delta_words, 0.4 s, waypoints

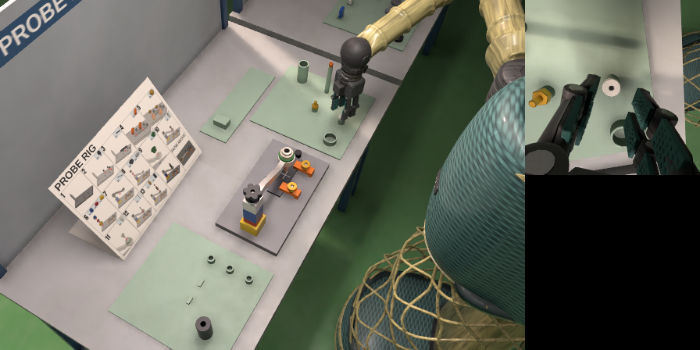R 270 1204 1066, 0 100 -1, 53 0 -85, 40. Base. Camera 1281, 1 83 56, 100 -1 0

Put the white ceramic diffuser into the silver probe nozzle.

R right 3 down 24 away 5 cw 1 B500500500
